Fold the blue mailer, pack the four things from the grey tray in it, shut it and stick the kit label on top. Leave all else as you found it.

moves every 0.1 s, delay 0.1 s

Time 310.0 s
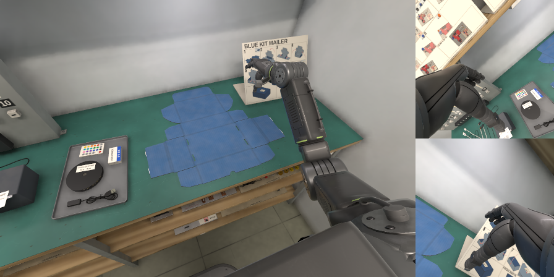C550 R543603407483588544479453586081t513490603i518589604m503590605r489590602l476588586e570606301 L396514318500600500533500406081t513510603i518411604m503410605r489410602l476412586e394496225 E480550

R524517493499505496500
R511508496
hold
hold
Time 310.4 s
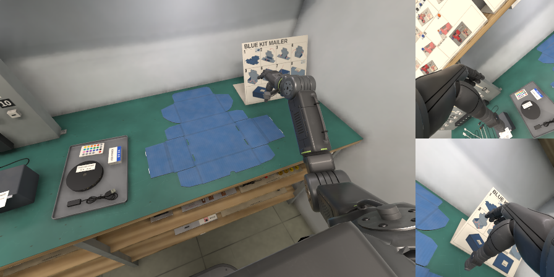C550 R554611405491590543483456588081t513490603i518589604m503590605r489590602l476588586e571609297 L396514318500600500533500406081t513510603i518411604m503410605r489410602l476412586e394496225 E480550

R500499499
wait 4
R500498498
hold
hold
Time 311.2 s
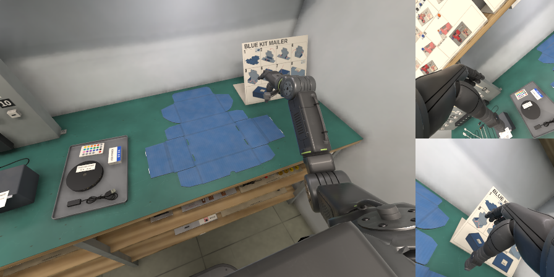C550 R554611405491590543483456588081t513490603i518589604m503590605r489590602l476588586e571609297 L396514318500600500533500406081t513510603i518411604m503410605r489410602l476412586e394496225 E480550

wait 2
L501501499
L503505502499502501500
L506511507497504502500e498504512
L510520514495507503500e496508520
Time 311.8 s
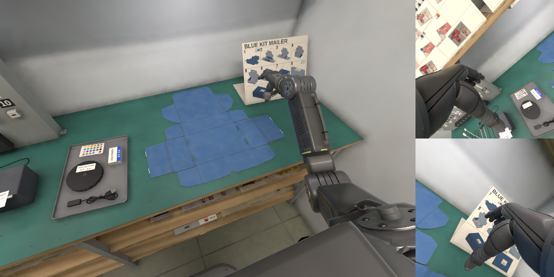C550 R554611404491590543483456588081t513490603i518589604m503590605r489590602l476588586e571609297 L396515319500600499532499405081t513510603i518411604m503410605r489410602l476412586e394496225 E480550

L514530520494510505500e494512527
L519541525493513505500e493517533
L524550528492516506500e492522539
L529558529491519506500e491529544
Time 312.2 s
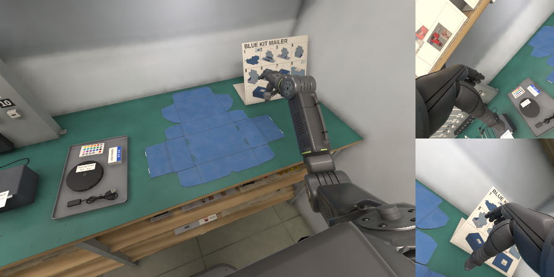C550 R554611404492590543483456588081t513490603i518589604m503590605r489590602l476588586e571609297 L401525325494600492521494402081t513510603i518411604m503410605r489410602l476412586e393499233 E480550

L533566530491522505500e490537548
L537572529491524504500e489546550
L541577526492525502500e490553549
L543579522494526500500e491560546
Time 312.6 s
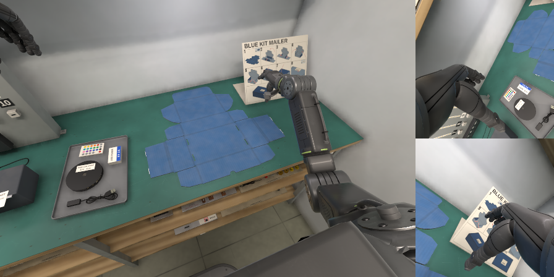C550 R554611404492590543483456588081t513490603i518589604m503590605r489590602l476588586e571609296 L412547335484597484498484401081t513510603i518411604m503410605r489410602l476412586e390509247 E480550

L545580517496525497500e492570542
L544579512497524495500e494577536
L542576507499522493500e497582530
Re498500501 L539573503500519491500e499584521
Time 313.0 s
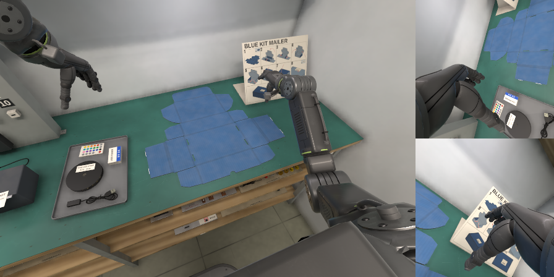C550 R554611404491590543483456588081t513490603i518589604m503590605r489590602l476588586e571609296 L426572341482597483470478407081t513510603i518411604m503410605r489410602l476412586e388530262 E480550

Re497500501 L535568499502516490500e502584512
L529563496503512490500e504583503
L522558494503509490500e507580496
L516554492503506490500e509574490
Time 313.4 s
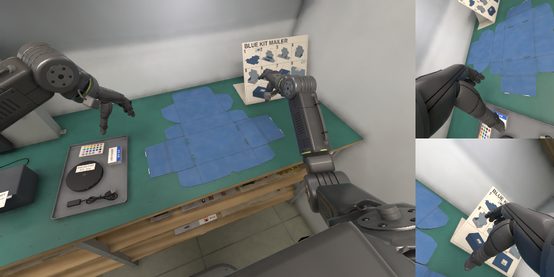C550 R554611404491590543483456588081t513490603i518589604m503590605r489590602l476588586e571609296 L438595341489599487452484414081t513510603i518411604m503410605r489410602l476412586e388556267 E480550

L510549490503503491500e510568485
L505545489503501492500e510560481
L501539489502499494500e510551480
L498533489502498495500e510542481
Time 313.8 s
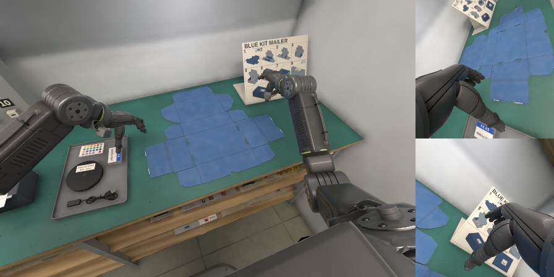C550 R554611404491590543483456588081t513490603i518589604m503590605r489590602l476588586e571609296 L441611339499600491447491415081t513510603i518411604m503410605r489410602l476412586e390579263 E480550

L497527490501498497500e509534483
L497521492501498498500e507525487
L498514494e505516491
L499507496500499499500
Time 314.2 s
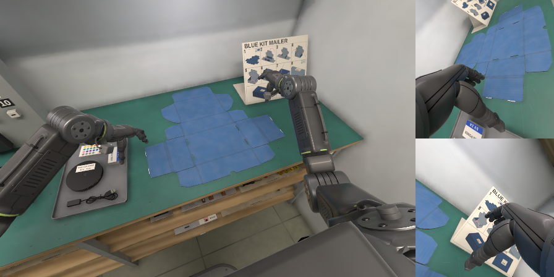C550 R554611404491590543483456588081t513490603i518589604m503590605r489590602l476588586e571609296 L441619336503600492449495414081t513510603i518411604m503410605r489410602l476412586e393591257 E480550

hold
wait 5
L499499498
hold
hold
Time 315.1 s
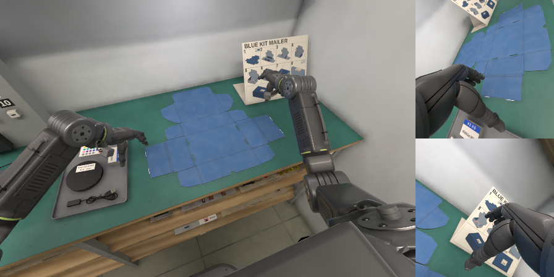C550 R554611404491590543483456588081t513490603i518589604m503590605r489590602l476588586e571609296 L440621336504600492449495414081t513510603i518411604m503410605r489410602l476412586e393594255 E480550

hold
hold
Lt509494502i500496498m500498500
Lt536473499i502487494m500491498r500496499l500499499
Lt550447486i503476485m500482495r499490496l497497498
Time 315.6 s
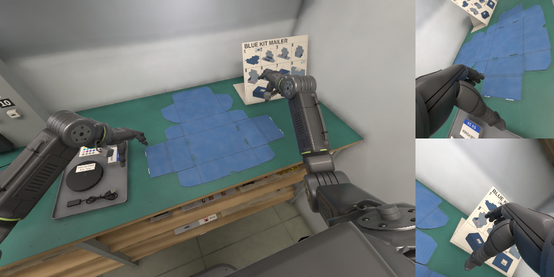C550 R554611404491590543483456588081t513490603i518589604m503590605r489590602l476588586e571609296 L440621336504600492449495414081t518507604i518410604m503409605r489410602l476412586e393594255 E480550

Lt538428469i504474481m500471488r497477487l494490493
Lt501427460i503481483m500474486r496475483l491485487
Lt485453472m500484489l493489489
Lm500490491
